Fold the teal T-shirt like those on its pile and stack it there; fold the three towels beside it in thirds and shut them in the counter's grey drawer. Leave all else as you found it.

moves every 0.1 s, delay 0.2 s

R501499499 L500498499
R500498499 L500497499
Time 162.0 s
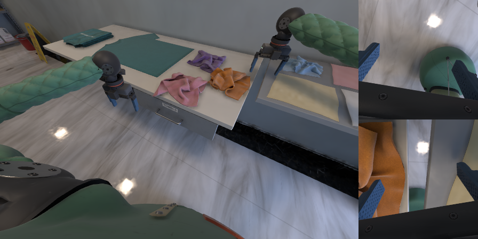C550 R608591406500600500596500472110e667550295 L433613363500600500596500472110e322580307 E516549

R500495499e497499504 L500495499e504503504
R500491498e497494504 L500491499e504500504
R501486498e497490504 L500487498e503495503
R501483499e497487504 L500484498e504492503
R501480499e497483505 L501480499e504488504
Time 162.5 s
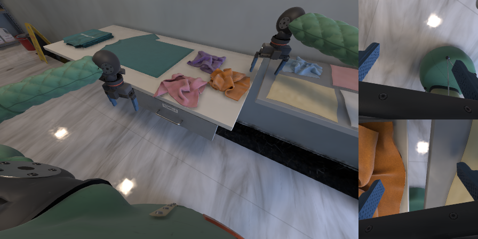C550 R607591405500600500596500472110e667550294 L433612363500600500596500472110e322580307 E516549

R500478499e497481505 L501477499e504486504
R500474499e497479505 L500473499e504484504
R500469499e496477505 L500469499e504482505
R501471498e497477505 L500471499e504483505
R501475498e497479504 L500475498e504485504
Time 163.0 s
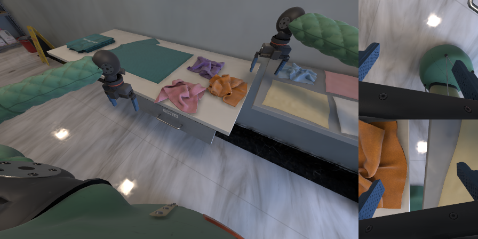C550 R607590406500600500596500472110e667551294 L433612363500600500596500472110e322582307 E516549

R501477499e497480505 L500477498e504485504
R500477499e496481505 L500477499e504486504
R500477499e496481505 L500476499e504487504
R501477499e497480505 L501476499e504486504
R501477499e497480505 L501477498e504485504
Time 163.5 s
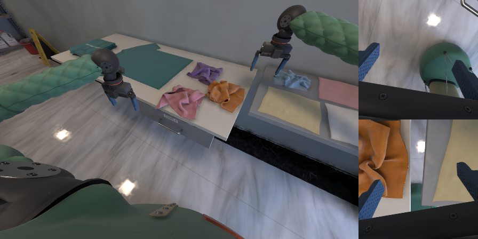C550 R607589405500600500596500472110e667550294 L433611363500600500596500472110e322581307 E516549

R501476499e497479505 L500476498e504484504
R500476499e496480505 L500476499e504485504
R500475498e497479505 L500475499e504485504
R501475498e497479505 L500475499e504484505
R501478499e497481505 L500478498e504486504
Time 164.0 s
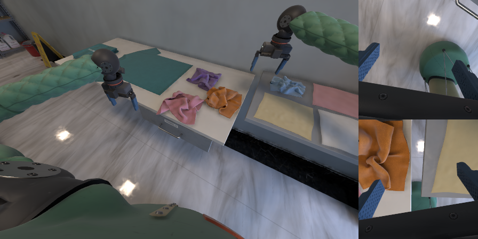C550 R607590405500600500596500472110e667550294 L433611363500600500596500472110e322581307 E516549

R501477499e496481505 L500477498e504486504
R500477499e496481505 L501476499e504487505
R501478498e497482505 L501478499e504488505
R501479498e496483505 L500478499e505489505
R501477499e496481505 L500477499e504488504
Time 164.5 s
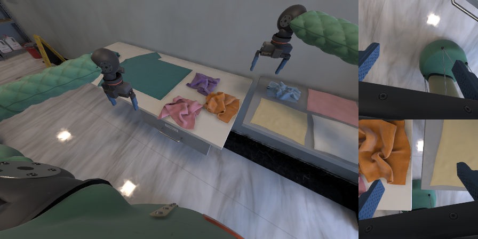C550 R607589405500600500596500472110e667550294 L433611363500600500596500472110e322580307 E516549

R500478499e496481505 L500478498e504487504
R500479498e496482505 L500479498e504488504
R501480498e496483505 L500479498e504489504
R501477499e496481505 L501477499e505488505
R501477499e496480505 L501477499e505486505
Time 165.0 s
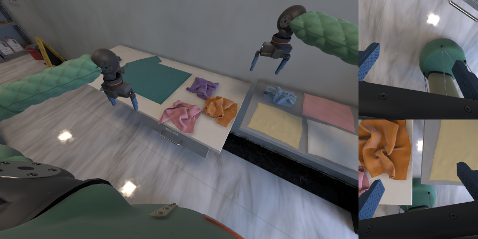C550 R607589405500600500596500472110e667550294 L432611363500600500596500472110e322580307 E516549

R501475498e496478505 L500475499e504484505
R501478498e496481505 L500477498e504487504
R501476498e496481506 L500476498e505488505
R500476499e496481506 L500476499e505488505
R500477499e496480506 L500478499e504487505
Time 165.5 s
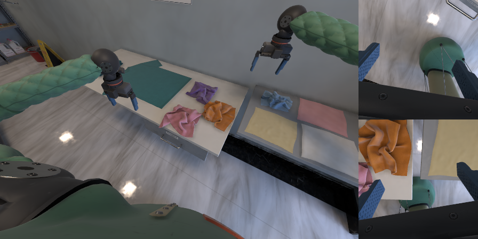C550 R608590405500600500596500472110e667550294 L433611363500600500596500472110e322581307 E516549

R501479499e496482506 L501479498e505489505
R501478498e496481505 L501478498e505488505
R501477498e496480505 L500476498e504486504
R501479498e496481506 L500479498e504486504
R501483498e496484506 L500483498e504489504
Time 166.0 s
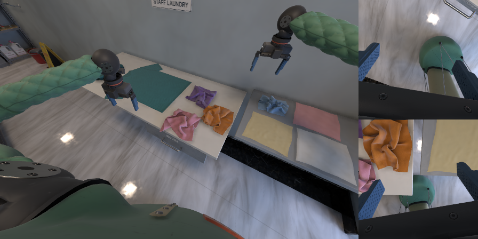C550 R607590405500600500596500472110e667551294 L433611362500600500596500472110e322581307 E516549

R501487499e496488506 L500487499e505494504
R500491499e496493506 L500491499e506501505
L501495499e504505505
Le505509506
hold
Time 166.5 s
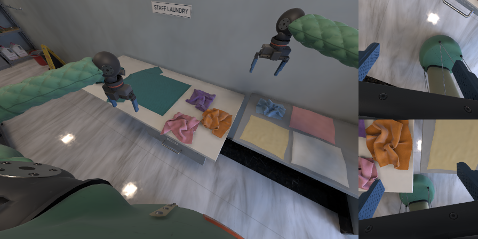C550 R607591405500600500596500472110e667550294 L432613363500600499596500472110e322580306 E516549

hold
hold
hold
R501498498 B501502500
L500498498 B502506499
B503510498
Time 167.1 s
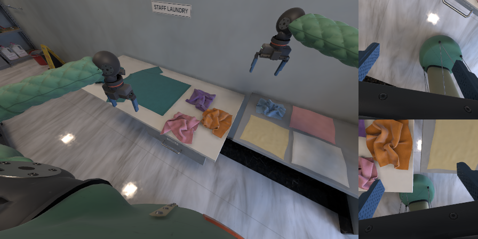C550 R607591405500600500596500472110e667550293 L433613362500600500596500472110e322580306 E516549

B504514497
B506517497
B507520496
B508524496
B509528495
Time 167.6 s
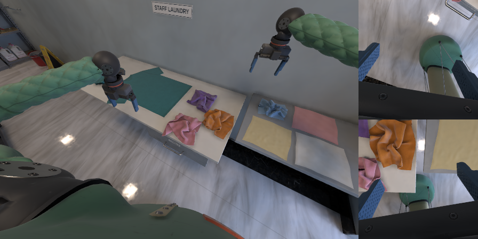C550 R607591405500600500596500472110e667550294 L432613363500600500596500472110e322579306 E516549

B511532495
B512534494
B512537494
B513540493
B514543492
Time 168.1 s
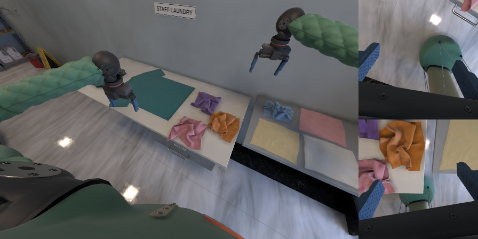C550 R607591405500600500596500472110e668550293 L432613363500600500596500472110e323579305 E516549

B515545492
B516548491
B517550491
B518553491
B519555491
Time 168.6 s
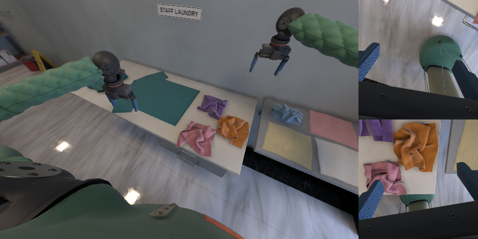C550 R607591405500600500596500472110e669550293 L432613363500600500596500472110e323579304 E516549

B519557490
B520558489
B520559489
B521561489
B521562489
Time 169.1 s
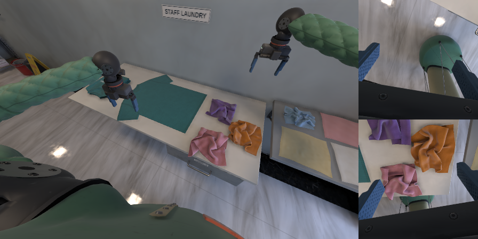C550 R607591405500600500596500472110e669550293 L432613363500600500596500472110e324579304 E516549

B521561490
B521563489
B521564489
B521562489
B522564489
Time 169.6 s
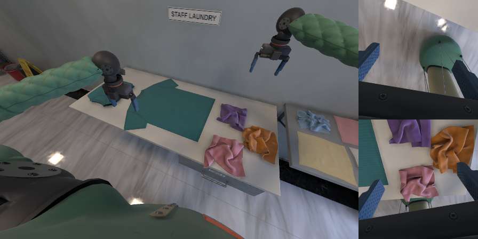C550 R607591405500600500596500472110e669550293 L433613362500600500596500472110e324579304 E516549

B522563489
B520560489
B521561489
B520560489
B520558490
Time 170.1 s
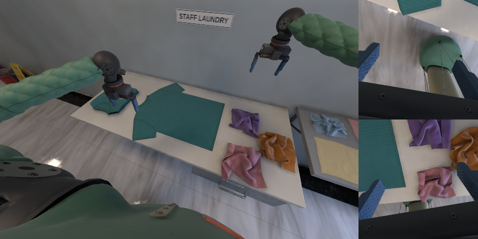C550 R608591405500600500596500472110e670550292 L433613362500600500596500472110e324580304 E516549

B519557490
B519556490
B518553491
B518552491
B517550491
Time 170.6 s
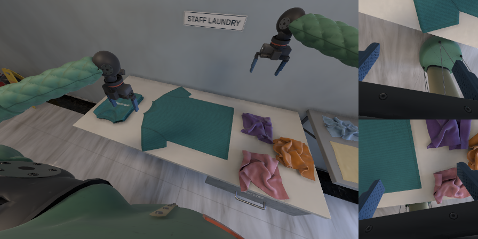C550 R608591405500600500596500472110e670550292 L433613362500600500596500472110e324579304 E516549

B515546491
B515544492
B514542493
B513539494
B512535494
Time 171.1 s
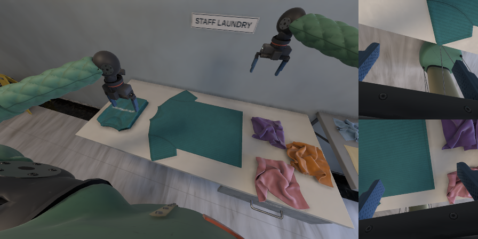C550 R608591405500600500596500472110e669550292 L433612362500600500596500472110e324580305 E516549

B511533494
B509529495
B508525495
B508522496
B507519496
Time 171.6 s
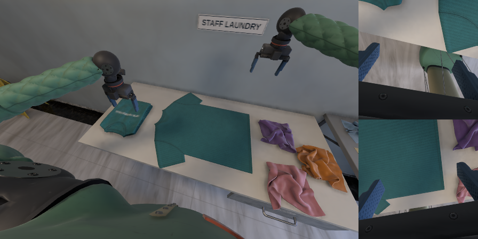C550 R608591405500600500596500472110e669550292 L433613362500600500596500472110e323580305 E516549

B505515497
B503511498
B502507499
B501504499
hold
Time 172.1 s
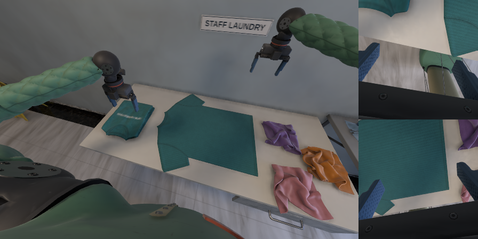C550 R608591405500600500596500472110e668550292 L433613362500600500596500472110e322580306 E516549

hold
hold
hold
hold
hold
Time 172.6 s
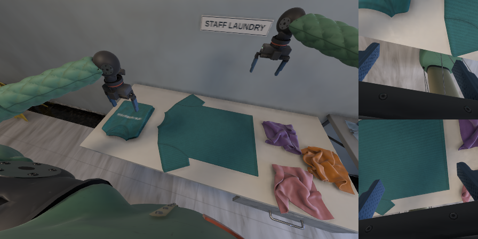C550 R607591405500600500596500472110e667550293 L433612362500600500596500472110e322580307 E516549

hold
hold
R500503491 L504501495500499500500
R500509484500500500495 L508504492500498500495
R499516475 L512508489500497500500
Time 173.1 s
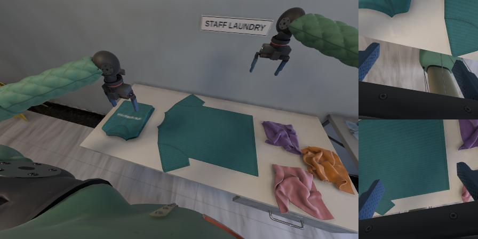C550 R607591405500600500596500472110e667550293 L433613362500600500596500472110e322579306 E516549

R499521469500500500497 L516512486500496500491
R497526463 L519515483500495500500
R498528461500500500495e512513480 L520517482500495500496
R497531459e513513477 L521518482500495500500e516529512
R497530459500500501496e512514477 L521519482500495500496e516519514
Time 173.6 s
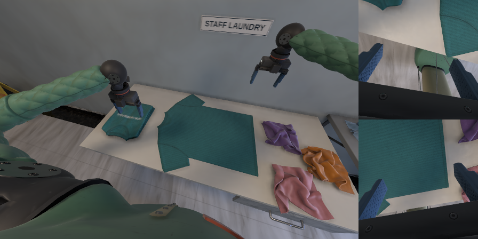C550 R606602391501600500596499472096e673555285 L440619356500600500598500479097e325587309 E516549

R497531460e511515478 L521519483501494500500e515518513
R498533459500500501496 L521521482500494500495e517526511
R498532461 L521522482500494500500e519532509
R497532461500500500495 L521522483500494500496
R497534461 L521524483500493500500
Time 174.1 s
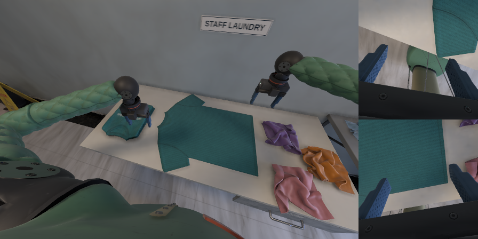C550 R604618371500600500596500472089e680561271 L450630348500600500599500488088e331597314 E516549

R497534461500500500495 L521524483500493500495e519527508
R498535462 L520526482500493500500e518525506
R498534464500500500495 L520526483501494500495
R498537464 L520528483500493500500
R497537465500500501494 L520528484500493500494
